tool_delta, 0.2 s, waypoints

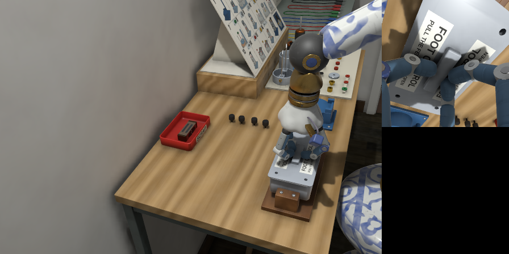R 181 558 627, -4 100 2, -91 -4 42, 12, tips 0 -20 132, 8 8 129, -8 8 129. Base. Camera 638, -6 59 81, 100 10 0

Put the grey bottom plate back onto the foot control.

R500500503500500500488t500509495i497494496m503494496 B500500500
